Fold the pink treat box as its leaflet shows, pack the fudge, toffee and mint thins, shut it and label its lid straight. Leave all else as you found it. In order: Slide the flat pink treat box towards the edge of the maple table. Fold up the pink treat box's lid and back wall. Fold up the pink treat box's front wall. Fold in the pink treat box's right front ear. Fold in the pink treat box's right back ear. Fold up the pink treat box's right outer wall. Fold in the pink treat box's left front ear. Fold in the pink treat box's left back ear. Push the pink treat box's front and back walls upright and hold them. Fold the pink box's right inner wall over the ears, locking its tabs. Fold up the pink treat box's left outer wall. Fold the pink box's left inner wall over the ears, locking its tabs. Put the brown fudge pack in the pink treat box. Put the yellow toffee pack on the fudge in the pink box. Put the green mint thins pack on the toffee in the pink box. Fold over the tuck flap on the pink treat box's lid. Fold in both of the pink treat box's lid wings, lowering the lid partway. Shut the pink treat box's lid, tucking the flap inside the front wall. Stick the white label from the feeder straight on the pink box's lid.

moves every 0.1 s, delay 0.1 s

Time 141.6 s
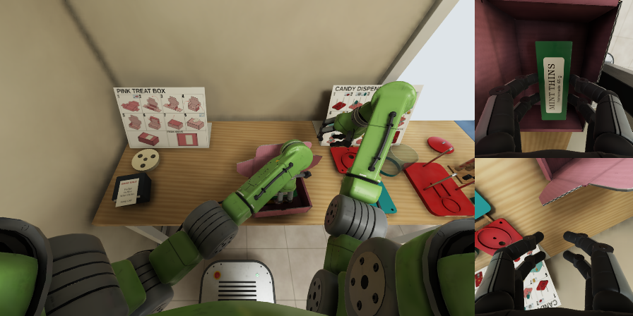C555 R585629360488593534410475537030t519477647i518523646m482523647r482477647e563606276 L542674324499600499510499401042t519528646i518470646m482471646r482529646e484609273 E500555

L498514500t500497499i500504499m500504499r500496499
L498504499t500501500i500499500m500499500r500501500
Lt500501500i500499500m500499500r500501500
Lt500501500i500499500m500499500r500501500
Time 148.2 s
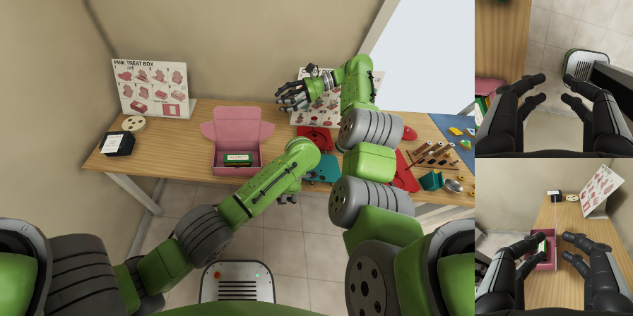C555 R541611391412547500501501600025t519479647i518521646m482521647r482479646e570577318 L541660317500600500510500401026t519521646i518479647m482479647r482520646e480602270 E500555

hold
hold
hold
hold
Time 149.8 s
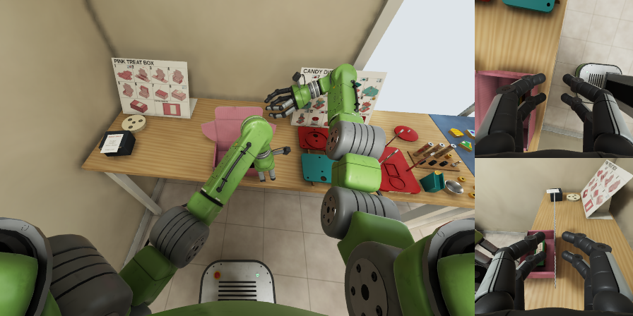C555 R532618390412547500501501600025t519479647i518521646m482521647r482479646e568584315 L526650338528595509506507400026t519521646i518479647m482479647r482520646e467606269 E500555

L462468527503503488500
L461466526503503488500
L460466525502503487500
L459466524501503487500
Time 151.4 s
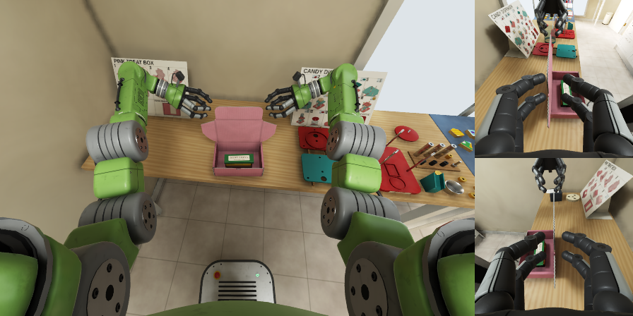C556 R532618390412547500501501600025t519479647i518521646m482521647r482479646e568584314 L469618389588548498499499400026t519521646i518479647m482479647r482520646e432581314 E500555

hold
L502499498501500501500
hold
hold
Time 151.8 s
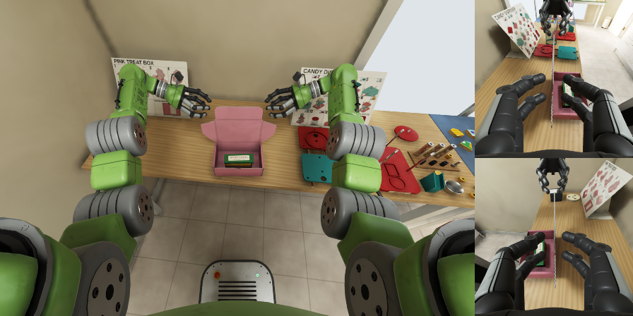C555 R532618390412547500501501600025t519479647i518521646m482521647r482479646e568584314 L469618390588547499499499400026t519521646i518479647m482479647r482520646e431581316 E500555

hold
hold
R500499496 L501499497
L501499496
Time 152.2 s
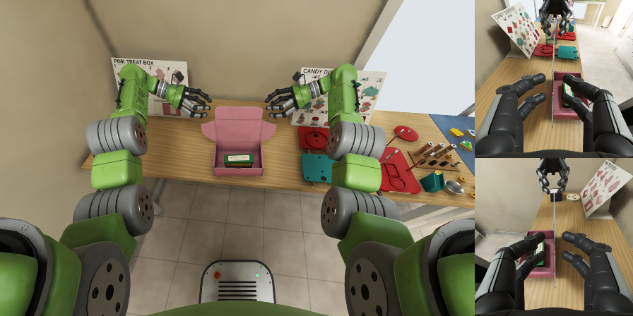C556 R532618390412547500501501600025t519479647i518521646m482521647r482479646e568584314 L469619390588547499499499400026t519521646i518479647m482479647r482520646e431581316 E500555

hold
hold
hold
R498500498 L502500498
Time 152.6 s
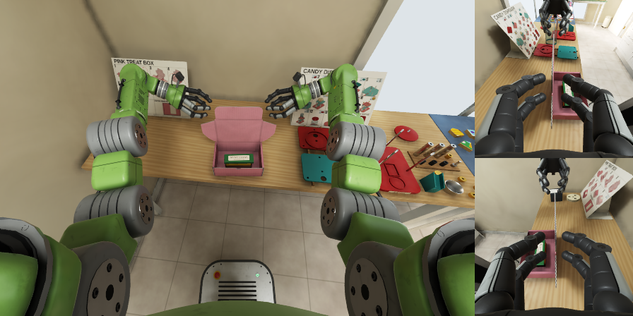C555 R532618389412547500501501600025t519479647i518521646m482521647r482479646e568585314 L469619390588547499499499400026t519521646i518479647m482479647r482520646e432581316 E500555

R488505500499501500500 L512505500499500500500
R478511502498502500500 L523511501498500500500
R474514501 L527514500498501501500
R477513499 L524513499
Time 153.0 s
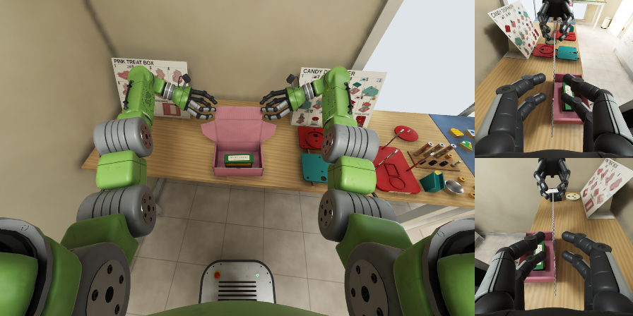C555 R526622391412547501502503600025t519479647i518521646m482521647r482479646e565587314 L475622391588547497499497400026t519521646i518479647m482479647r482520646e434583316 E500555

R486508498 L515508498500500500500
hold
hold
Rt500503500i500498500m500497500r500503500 L500498497t500498500i500503500m500503500r500498500
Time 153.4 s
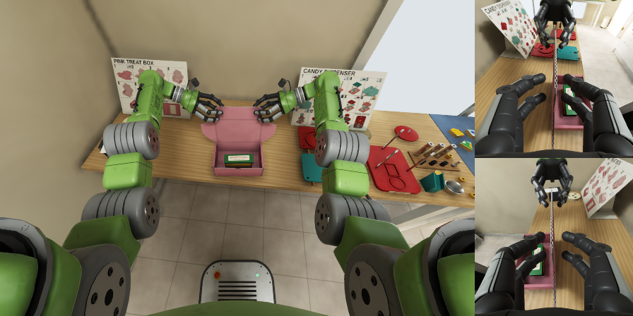C556 R521625390412547501502503600025t519479647i518521646m482521647r482479646e562590313 L480625391588547497498497400026t519521646i518479647m482479647r482520646e437585316 E500555

Rt500505500i500495500m500495500r500505500 Lt500495500i500505500m500505500r500495500
Rt500505500m500494500 Li500505500
Rt500505500i500495500m500494500r500505500 Lt500495500i500505500m500505500r500495500
Rt500505500i500495500m500494500r500505500 Lt500496500i500505500m500505500r500495500
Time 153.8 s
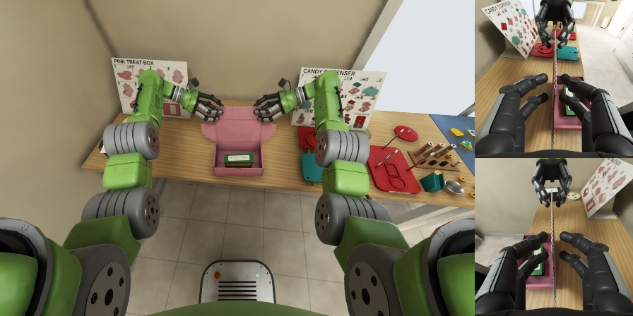C556 R522625391412547501502503600016t519484647i518516646m482516647r482483647e562590314 L481625391588547497498497400017t519517646i518484647m482484647r482516646e437585317 E500555

Rt500505500i500495500m500494500r500505500 Lt500496500i500505500m500505500r500495500
Rt500505500i500495500m500494500r500505500 Lt500496500i500505500m500505500r500495500
Rt500505500i500495500m500494500r500505500 Lt500496500i500505500m500505500r500495500
Rt500505500i500495500m500494500r500505500 Lt500496500i500505500m500505500r500495500
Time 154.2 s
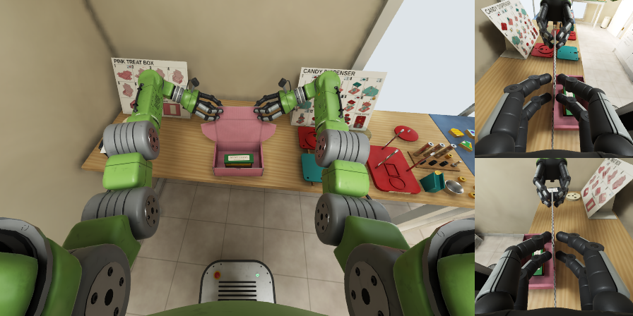C556 R522625391412547501502503600004t519491647i518511647m482509647r482489647e562590314 L481625391588547497498497400006t519511646i518489647m482489647r482511647e437585317 E500555

Rt500501500i500495500m500499499r500505500 Lt500496500i500505500m500505500r500495500
Rt500502499i500499499m500496498r500502499 Lt500496500i500501500m500501500r500498500
Rt500509496i500490495m500487494r500510495 Lt500498499i500505498m500505498r500495498
Rt500515492i500482490m500478489r500519490 Lt500492496i500514493m500514493r500486493
Rt500518490i500477487m500474485r500523487 Lt500486492i500523487m500523487r500478487
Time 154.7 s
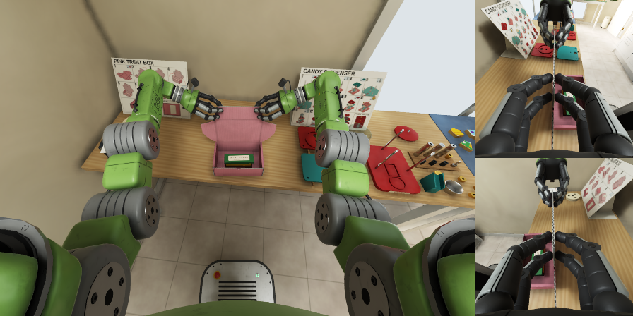C556 R522625391412547501502503600000t519492647i518508646m482507647r482492646e562590314 L480625391588547497498497400000t519508647i518492647m482492647r482508647e437585317 E500555

Lt500484492i500525486m500525486r500475486
Rm500475486 Lt500485492
Lr500476487
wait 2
R500499496504500500500e500508497 L500499495504500500500e500511495
R500499494508500500500e500507497 L500499493508500500500e501524488
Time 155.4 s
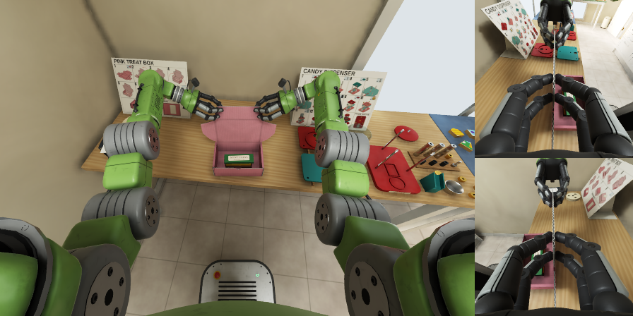C556 R521625390412547501502503600000t519494646i518507646m482506647r482493646e562590313 L481625391588547497498497400000t519506646i518493646m482493646r482507646e437585316 E500555

R501499492509500500500 L499499492510500500500e501529486
R501499493510500500500e500505495 L500500493510500500500e501526488
R500500494510500501500 L500500494510500500500
R500500494510500500500 L499500494510500499500
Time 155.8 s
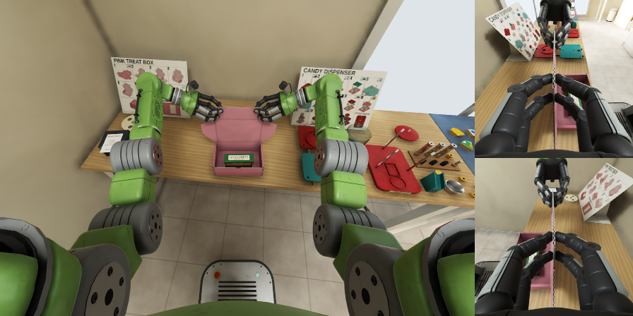C555 R521624389412547507502488599000t519494646i518507646m482506646r482493646e562595307 L481624389588547504499511401000t519506646i518493646m482494646r482507646e438598309 E500555

R501500494510500500500 L499501494510500499500
R501500494510500500500 L500500494510500500500
R500500494510500500500 L500501494510500500500
R500501494510500500500 L499501495510501500500
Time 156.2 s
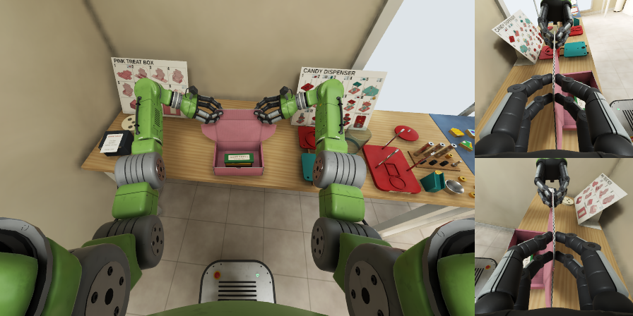C555 R521625387412546513502476597000t519494646i518507646m482506646r482493646e561599303 L481625388588546510499523403000t519506646i518493646m482494646r482507646e438603305 E500555

R500501495509500501500 L499501495510501500500
R500501495509500500500 L499501495511500500500
R501502495510500500500 L499502495511500500500m500522488
R501502495510500500500 L500502495510500500500
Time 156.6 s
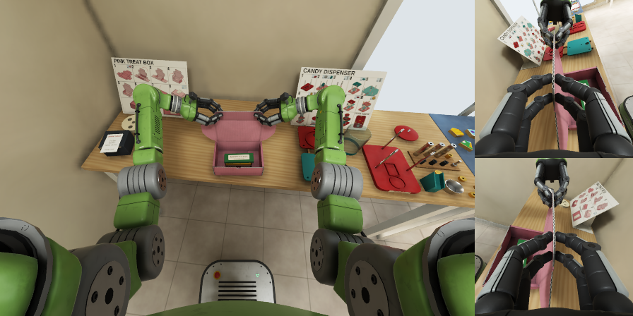C555 R521625386412543520502463593000t519494646i518507646m482505646r482492646e560605298 L480625386588544516499537407000t519506645i518493646m482494646r482507646e439608300 E500555

R500502495510500500500 L500502495510501500500
R500502495510499500500 L500503495510501500500
R501502496510499500500 L499503496510500500500
R501503496510500500500 L499503496510500500500
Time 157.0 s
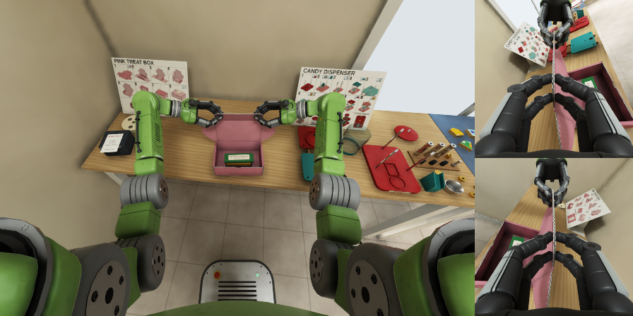C555 R521625384412540525502450586000t519494646i518507646m482505646r482492646e560610293 L481626385588541522499550413000t519506645i518493646m482494646r482507646e439613296 E500555

R500503496510500500500 L500503495511500500500
R500503495510500500500t499516492m500477487r500524487 L499503495511501500500
R500503496510500500500 L499504496510501500500
R500503496510500500500 L500504496510500500500
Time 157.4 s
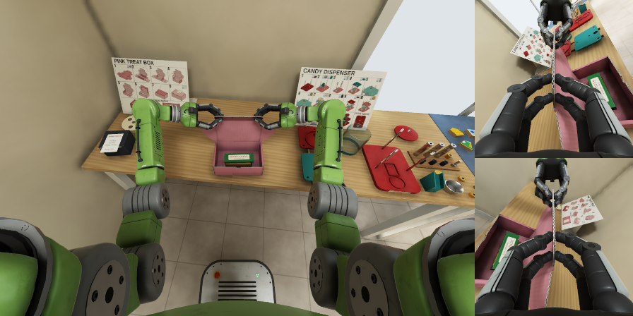C555 R521626383412536531502438578000t519494646i518507646m482506646r482493646e559614289 L481627384589537528499562422000t519506645i518493646m482494646r482507646e440618291 E500555

R501504496510500500500 L500504496510500500500
R501504496510500500500 L500504496510500500500
R500504496509500500500 L500504496510500500500
R500504497509500500500 L499504496510500500500t500487493r500475485
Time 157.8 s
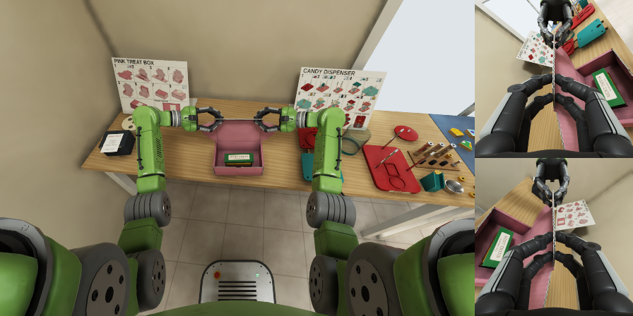C555 R521627382412531537501426567000t518494646i518507646m482506646r482493646e559619284 L481628382588532534499574433000t519506645i518493646m482494646r482507646e441623286 E500555

R501504497510500500500 L499505497510501500500
R501505497511500500500 L500505497510501500500
R500506496513500500500 L500506496514500500500
R501507495517500500500 L500508495518500500500
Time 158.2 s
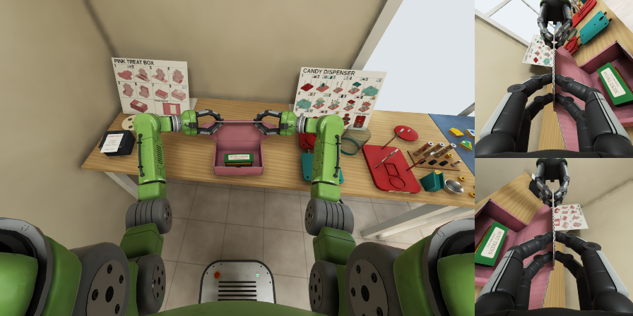C555 R521629381412525541501416554000t518494646i518507646m482506647r482493646e558623280 L481629381589526538499583445000t519506645i518493646m482494646r482507646e441627282 E500555

R501508495519500500500 L500508495519500500500
R501508497519500500500 L500509496519500500500
R501509498518500500500 L500509497519500500500
R501509498518500500500 L500509498519500500500
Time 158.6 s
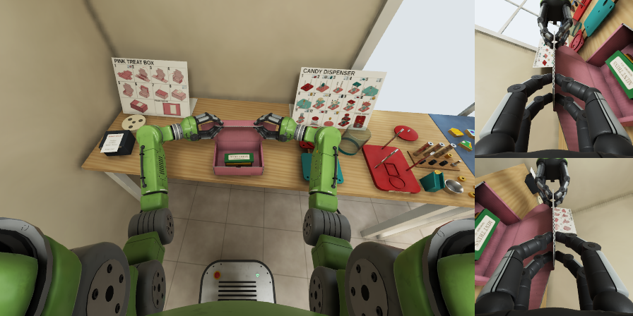C555 R521631380412515546501406533000t518494646i518507646m482506647r482493646e557628276 L481631380589516543499594466000t519506645i518493646m482494646r482507646e442631278 E500555

R501509498519500500500 L500510498519500500500
R501509499519500500500 L500510499519500500500
R501509500519500500500 L500510499519500500500
R501509500519500500500 L499510500519500500500
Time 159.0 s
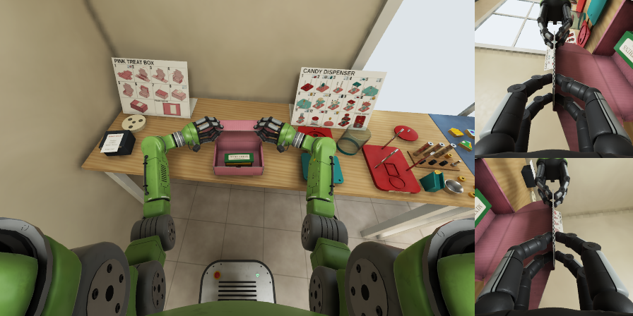C555 R521634379412501548500400502000t518494646i518507646m482506647r482493646e557633274 L481634380589501546500600497000t519506646i518493646m482493646r482506646e442636275 E500555

R501509500518500500500 L500510500519500500500
R501509501518500500500 L500510501518500500500
R501509502519500500500 L500510501518501499500
R501509502519500500500 L500509502519501500500
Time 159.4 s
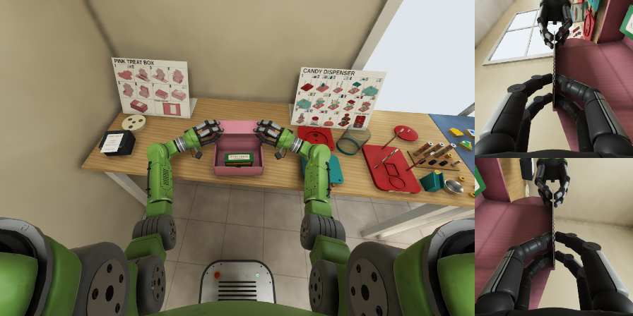C555 R521637379412490547500402478000t518494646i518507646m482507647r482494646e557634276 L481637380589490545500598521000t519506646i518493646m482493646r482506646e442637277 E500555

R501508503519500500500 L500509503519500500500
R501508503518500500500 L500509503519500500500i500525486m500524487r500476487
R500508503518500500500 L500509503518500500500
R500507503516500500500 L500508503516500500500
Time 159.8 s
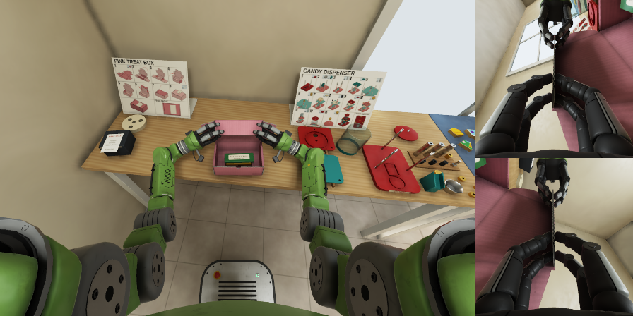C555 R521640380412477542500412452000t518494646i518507646m482507647r482494646e558634281 L481640381589477540501588548000t519506646i518493646m482493646r482506646e441636282 E500555

R501503501504500500500e501503505 L500504500504500500500e498494513
R501498497491500500500 L500499497491500500500e501502491
R501495494484500500500 L500496494484500501500
R501494494484500500500t500512494i500483491m500480490r500516491 L500496494484500501500t500489495i500519490m500519491r500482491
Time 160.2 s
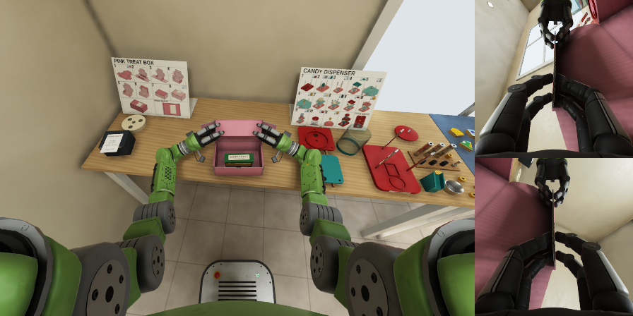C555 R521641380412474541499416445000t518494646i518507646m482507647r482494646e559635282 L481641381589474538501584554000t519507646i518493646m482493647r482506646e440635284 E500555

R501496497489500501500t500504498i500494497m500493497r500506497 L500498497489500500500t500496498i500507497m500507497r500494497
Rt500499500i500501500m500501500r500500499 Lt500501500i500499500m500499500r500500499
Rt500499500i500501500m500502500r500499500 L500501501t500501500i500499500m500499500r500501500
Rt500498500i500501500m500502500r500499500 Lt500502500i500499500m500499500r500501500
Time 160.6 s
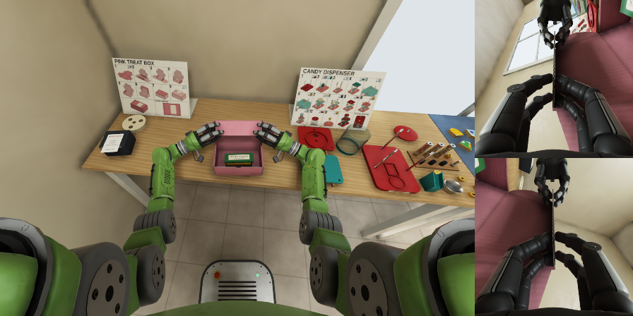C555 R521639380413480544500409459000t518493647i518508646m482508647r482493646e558637279 L480639381589480542501591541000t519507646i518492647m482492647r482507646e441637281 E500555

R500500499t500498500i500501500m500502500r500498500 Lt500503500i500499499m500499499r500502500
Rt500494500i500505499m500505499r500495500 Lt500506500i500495499m500494499r500507500
Rt500491500i500510500m500509499r500491501 Lt500508500i500491499m500491499r500509500
Ri500510500m500507500 Li500492499m500492499r500508500
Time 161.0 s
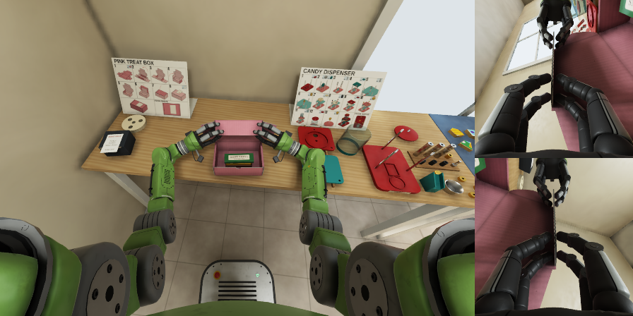C555 R521639380413480544500409459006t518489647i518512646m482512647r482490646e558637278 L480640380589481542501591541008t519511646i518488647m482488647r482510646e441637280 E500555

Ri500508500m500504500 Li500494499m500496500
R503500498 L497501498m500499500
R519504489 L481504490i500501499m500501500
R534506482501499499500t500497500i500502500m500503500r500496500 L465507482501501501500t500504500i500500499m500498500r500504500
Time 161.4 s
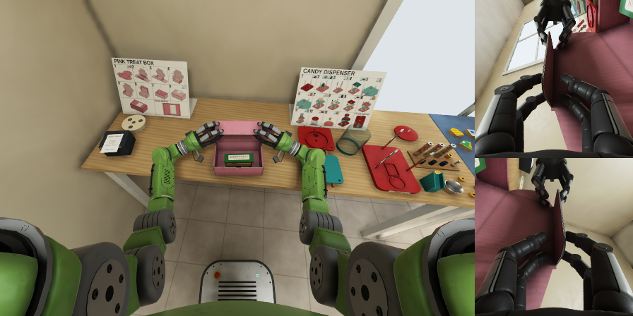C555 R522640380413480544500409459025t518482647i518523647m482518647r482483647e558637278 L480640380589481542501591541025t519517646i518477646m482481646r482517646e441637280 E500555

R529502486505497494500i500500499 L468503485505502506500
R516496495509495489500i500498500 L480497494509504510500i500501500
R509493501510494486500i500497500 L488493501512505513500t500501501i500502501
R508493503510494486500 L489494503511505514500
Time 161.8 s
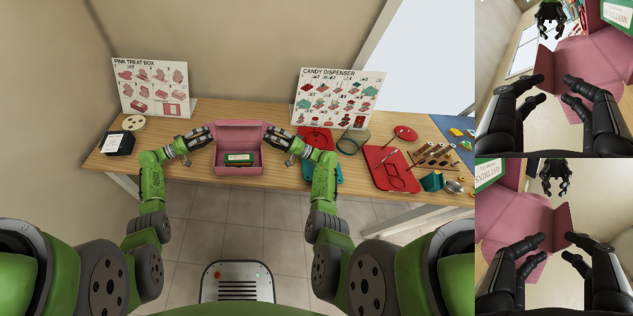C555 R533641375410485540494412453028t518479647i518524646m482521647r482480647e562636279 L469641375591485538495588546028t519521646i518477646m482479646r482521646e436636280 E500555

R508492502510494486500 L490492503511506514500
R507491501510494486500 L491491503511506514500
R507491501510494485500 L492491503510506514500
R507491502510493485500 L492491504509506515500
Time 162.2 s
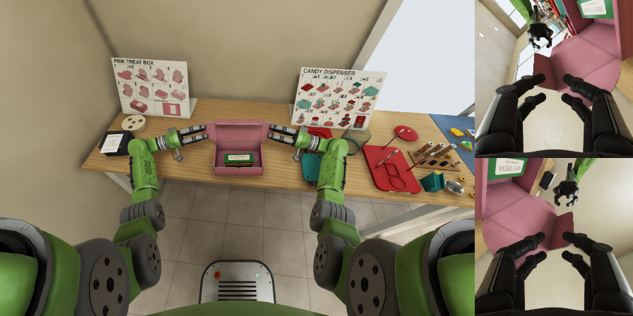C555 R536638375405499531482422440026t518479647i518522646m482521647r482479647e566631284 L464639376596498529483577561026t519521647i518479647m482479646r482521646e432631286 E500555

R507492504509493486500 L493491505509507515500
R506492505509493486500 L494491506509507514500
R506492505509493485500 L495491507509508514500
R506491504509493485500 L495491507509508514500
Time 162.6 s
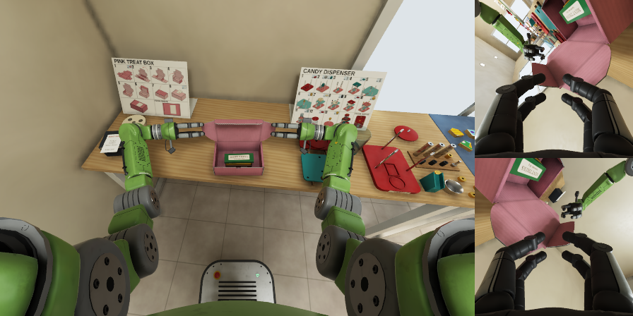C555 R539636377404515522473436428026t518479647i518521646m482521647r482479647e569625292 L461636379597515521474563573026t519521647i518479647m482479646r482521646e429625294 E500555

R506491504509492486500 L495492507509508515500
R505492505508492486500 L496493506508508515500
R505493506508492485500 L497493507508509514500
R504494506508492485500 L497494507508509514500
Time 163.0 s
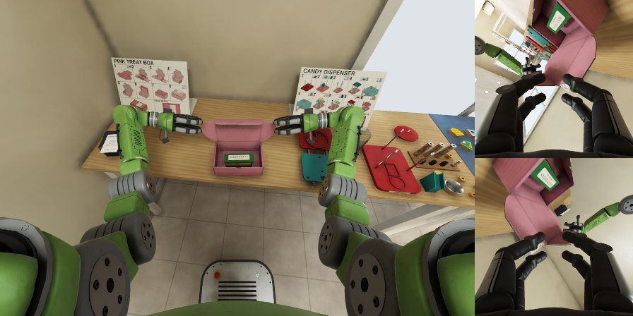C555 R541633379407533515470452417026t518479647i518521646m482521647r482479647e571618298 L459634382594533512472548583026t519521647i518479647m482479646r482521646e427616301 E500555

R504494506508491486500 L497495507508509514500
R503495506507491487500 L498496506507508513500
R502496503504495492500 L499497503505505508500
R501498500502498497500
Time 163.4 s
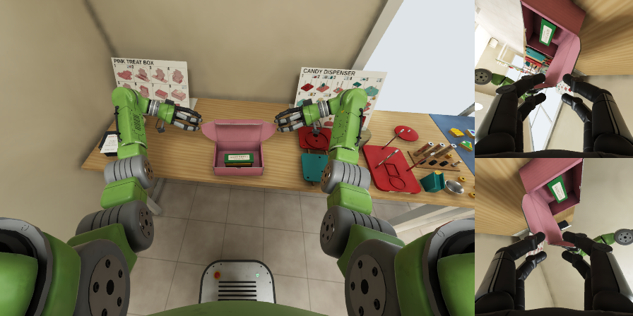C556 R543632382414550508473468409026t518479647i518521646m482521647r482479647e571610305 L458633385587549505476533591026t519521647i518479647m482479646r482521646e427608308 E500555

hold
hold
R501498502503496494500e498485506 L500498501503504506500e502483507
R502498506506492489500 L499498505506509511500
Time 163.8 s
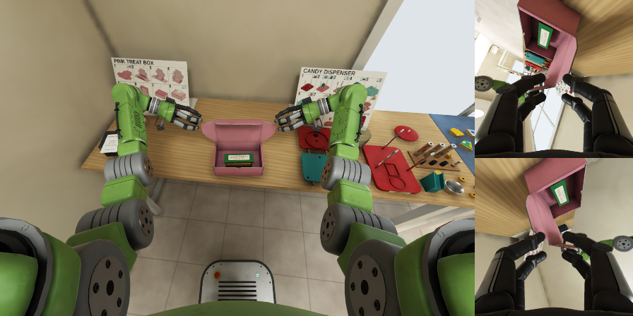C555 R543631383415552507474470408026t518479647i518521646m482521647r482479647e571609306 L458632386586552505476530592026t519521647i518479647m482479646r482521646e428607309 E500555

R502498507507490487500 L499498507508511513500
R501502507507490487500 L500502505507510513500
R501501508508490486500 L501500505508510513500
R500503506508489487500 L501501504508511513500
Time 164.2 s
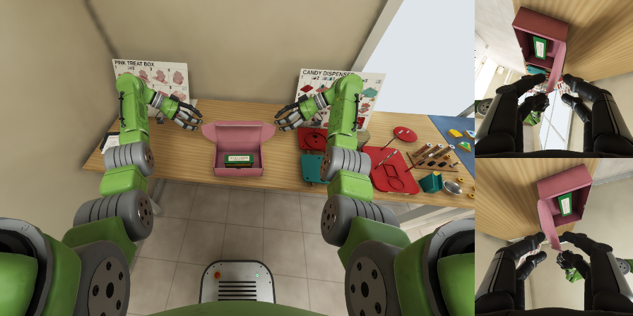C556 R545634386425566502482482403026t518479647i518521646m482521647r482479647e570603311 L457635388576565499486518597026t519521647i518479647m482479646r482521646e430600314 E500555

R499504505507488487500 L501503503508511513500
R499505505507489488500 L501503503507510512500
R499503503504493493500 L501502501505507508500
hold
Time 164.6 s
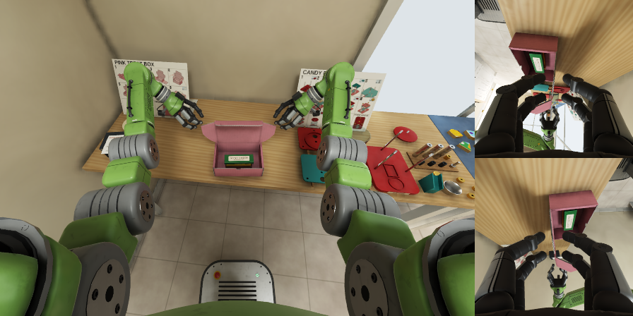C556 R545636389438578498497495400026t518479647i518521646m482521647r482479647e566598316 L457637391563578496499505600026t519521647i518479647m482479646r482521646e434596317 E500555

hold
hold
hold
hold
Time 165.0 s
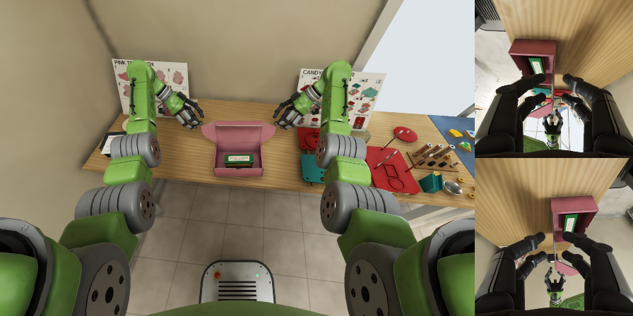C556 R545637390440580497499496400026t518479647i518521646m482521647r482479647e566597316 L457637391560580496502503600026t519521647i518479647m482479646r482521646e434596317 E500555

hold
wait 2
R493511496504500500500 L508509495502500500500
R485522495506499499500 L516520494504501500500
R481527495504499499500 L520526494503501500500
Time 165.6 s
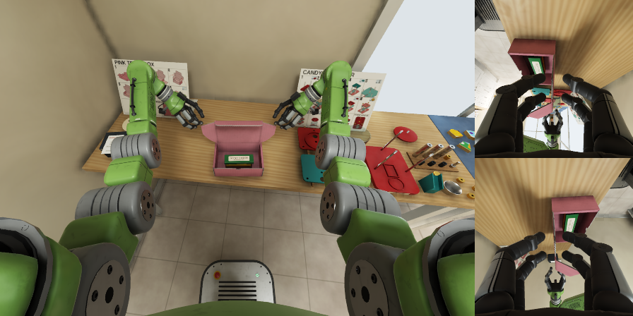C556 R544638390440580499499498400026t518479647i518521646m482521647r482479647e565599315 L458638391560580497502502600026t519521647i518479647m482479646r482521646e435598317 E500555

R482522498502500500500 L518522497502500500500
R488515498 L511514498
hold
hold
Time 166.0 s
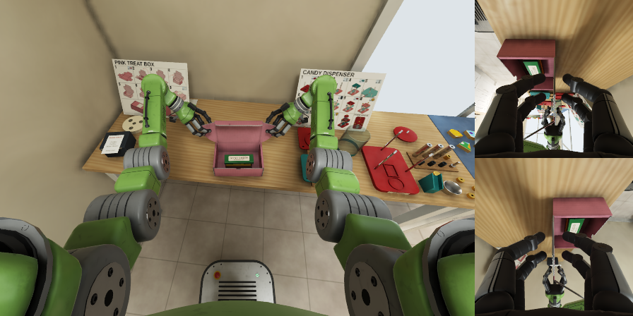C556 R537648389440580501500501400026t518479647i518521646m482521647r482479647e561607312 L465648390560580499503499600026t519521647i518479647m482479646r482521646e439606314 E500555

Rt500503500i500498500m500497500r500503500 Lt500496500i500503500m500502500r500498500
Rt500505500i500496500m500494500r500506500 Lt500494500i500505500m500504500r500496500
Rt500505500i500496500 Lt500494500i500505500m500504500r500496500
Rt500505500i500496500m500494500r500506500 Lt500494500i500505500m500504500r500496500
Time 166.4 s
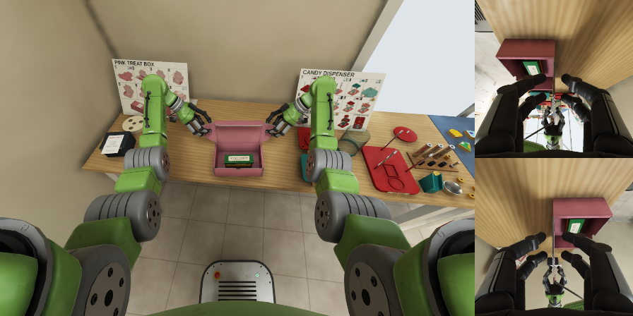C556 R537648389440580502500502400022t518482647i518520646m482519647r482482647e561607312 L465648390560580499502499600021t519518647i518481647m482481646r482520646e439606314 E500555

Rt500505500i500496500m500494500r500506500 Lt500494500i500505500m500504500r500496500
Rt500505500i500496500m500494500r500506500 Lt500494500i500505500m500504500r500496500
Rt500505500i500496501m500494500r500506500 Lt500494500i500505500m500504500r500496500
Rt500505500i500496500m500494499r500506499 Lt500494500i500505500m500504500r500496500
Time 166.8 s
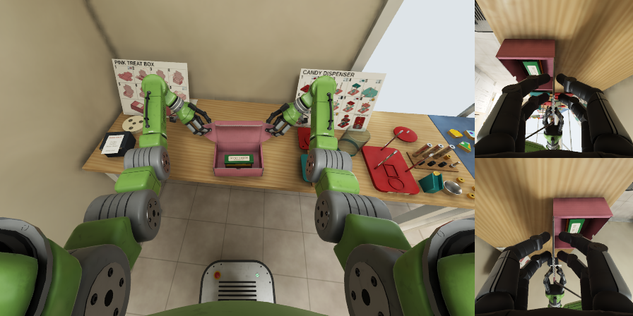C556 R537648389440580502500502400010t518488647i518515646m482512647r482489647e561607312 L465648390560580499502499600007t519510647i518487647m482485646r482515646e439606314 E500555

Rt500505500i500495500m500494500r500506500 Li500505500m500504500r500496500
Rt500505500i500494500m500499500r500501500 Lt500499499i500501500m500505500r500496500
Rt500499500i500495500 Lm500505500r500495500
Rt500502499i500498499m500495498r500504498 Lm500505500r500495500
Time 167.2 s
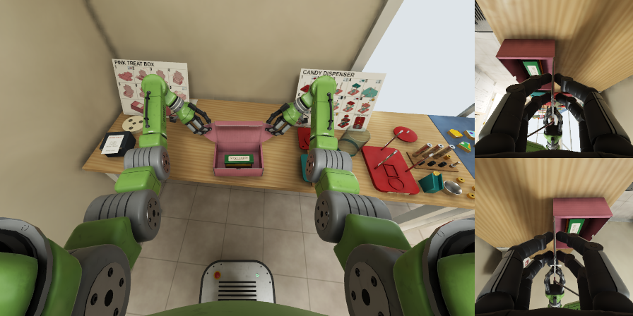C556 R537648389440580502500502400001t518493647i518510647m482509648r482492648e561607312 L465648390560580499502499600000t519507648i518490647m482490646r482510646e439606314 E500555

Rt500509496i500490495m500486494r500514494 Lm500499500r500495500
Rt500516492i500482490m500478489r500523488 Lt500495498i500507497m500506497r500495498
Rt500518490i500477487m500474485r500527485 Lt500489495i500517492m500516492r500487493
Rm500474485 Lt500484491i500525487m500524487r500479487
Lt500483491i500525487m500525487r500478487
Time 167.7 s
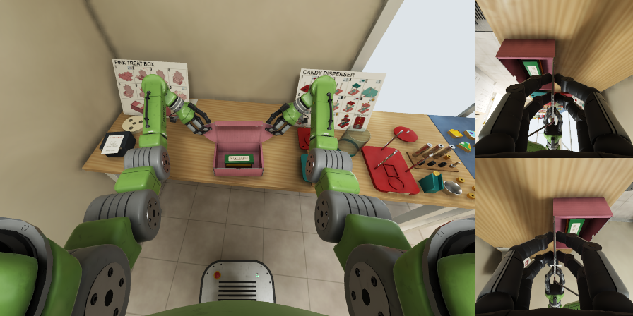C556 R537648389440580501500502400000t518495646i518508646m482507647r482494647e561607312 L465648390560580499502499600000t519506646i518492646m482492646r482507646e439606314 E500555

Rt500516491 Li500524487m500524487
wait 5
L499498498
hold
hold
R500498496500504500500 L500498496500496500500
R500498494500508500500 L500498494500491500500
R500498493500510500500 L500498493500490499500
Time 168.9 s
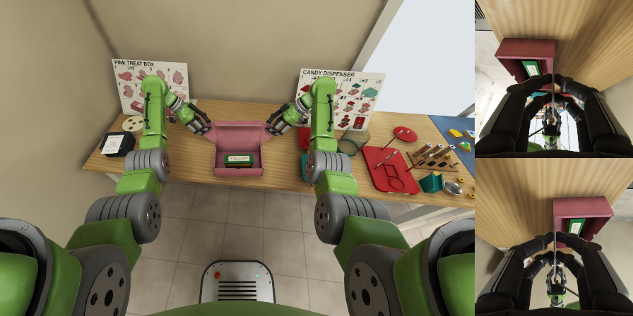C556 R537648388440580505494501400000t518495646i518508646m482507647r482494647e561610309 L465648389560580503496499600000t519505646i518492646m482493646r482506646e439609311 E500555

R500498493500510500500 L500498493500489499500
R500499492500513500500 L500499492500486500500
R499500492500517500500 L501499492500483500500
R498499491500518500500 L502499491500482500500
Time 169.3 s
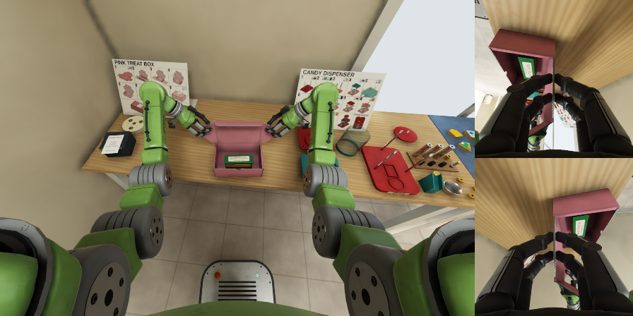C556 R537648387442580514478502402000t518495646i518508646m482507647r482494647e560616305 L465648388559580513480499598000t519506646i518493646m482493646r482506646e440615306 E500555

R498498491500518500500 L502498491500482499500
R497499491500518501500 L503499491500482499500i500522488
R496499492500518501500 L503499492500482499500
R496499492499519500500 L504499492499481499500
